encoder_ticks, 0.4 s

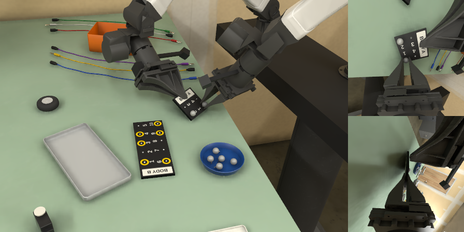R joints 12 53 74 50 30 -6, 447 -67 34, -16 86 -49, -25 45 86, 5. L joints 47 25 114 10 83 -112, 400 -32 24, 25 -45 -86, 26 -82 50, 14. Camera 776 644 563, -32 -73 -60, -93 38 3
2186,2655,2885,2622,2384,1977,5,2580,2335,3350,2166,2991,774,14

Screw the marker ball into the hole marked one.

2186,2655,2885,2622,2384,1977,0,2585,2351,3287,2214,2990,1106,28
